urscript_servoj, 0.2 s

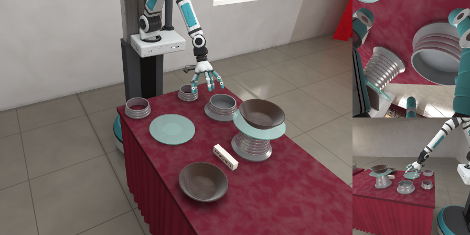R joints -12 21 118 -48 12 -31, 647 88 155, 55 -4 -83, 5 100 -2, 153, tips 0 -85 147, 80 -26 147, 50 69 146, -50 68 147, -80 -26 147. Torso joints 625. Base. Camera 1663 -649 945, -68 37 -63, 45 89 5
servoj([-0.2126, 0.3714, 2.0607, -0.8413, 0.2102, -0.5325])
rq_move(8)
set_thumb([0.000, -0.085, 0.147])
set_index([0.080, -0.026, 0.147])
set_middle([0.050, 0.069, 0.146])
set_ring([-0.050, 0.068, 0.147])
set_little([-0.080, -0.026, 0.147])
set_torso([0.625])
set_base([0.000, 0.000, 0.0000])

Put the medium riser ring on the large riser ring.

servoj([-0.1438, 0.3208, 2.1287, -0.8797, 0.1890, -0.3998])
rq_move(7)
set_thumb([0.000, -0.085, 0.146])
set_index([0.081, -0.027, 0.146])
set_ring([-0.050, 0.068, 0.146])
set_little([-0.081, -0.026, 0.146])
